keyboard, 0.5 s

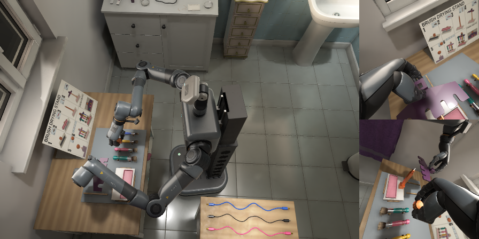R -341 1348 535, -1 100 0, -57 -1 -82, 22, tips 17 26 123, 25 64 124, 6 65 124, -14 43 57. L -472 1336 351, 29 93 22, 96 -27 -12, 24, tips 16 -27 123, 25 -67 125, 6 -68 125, -14 -42 56. Base. Camera 1597, -1 90 44, 100 1 0

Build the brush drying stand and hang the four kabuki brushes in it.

R> x15 L> d69 f4 s3 q1 j3 x15
